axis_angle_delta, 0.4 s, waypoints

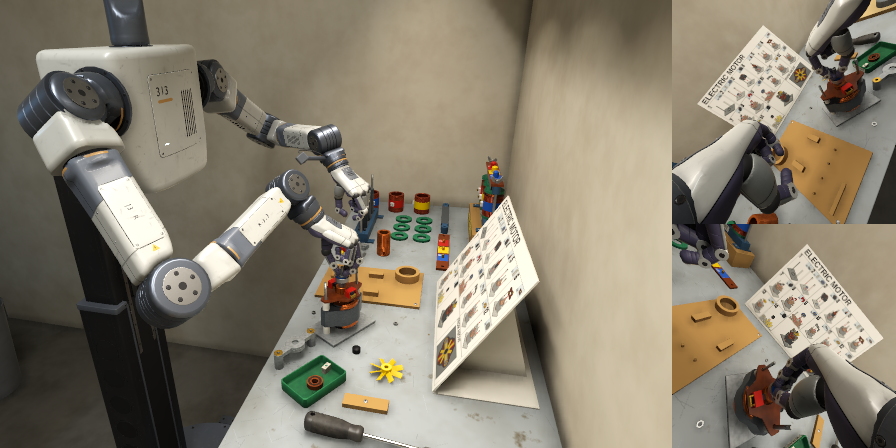R 462 29 148, 5 -5 -100, 96 27 3, 0, tips 16 39 123, 23 52 123, 6 55 122, -10 42 57, -22 41 52. L 435 250 179, 0 0 -100, -87 50 0, 10, tips 17 -29 106, 17 -65 108, 6 -44 74, -10 -40 66, -22 -39 59. Base. Camera 668 -846 644, -22 89 -39, 97 24 -1

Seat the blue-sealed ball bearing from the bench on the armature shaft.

right position: 0.0 -0.4 -1.6; rotation: 0.81 0.58 -0.08 7.0; gripper: 0.7; thumb: -0.1 -0.3 0.2; index: 0.1 0.6 0.2; middle: 0.0 0.3 0.3; ring: 0.0 0.0 0.3; little: 0.1 -0.1 0.2
left position: 0.3 0.0 -0.1; rotation: 0.08 1.00 0.03 0.2; gripper: 1.1; thumb: 0.0 -0.1 0.0; index: 0.0 0.0 0.0; middle: 0.0 0.0 0.0; little: 0.0 0.0 0.0
base: 0.0 0.0 0.0
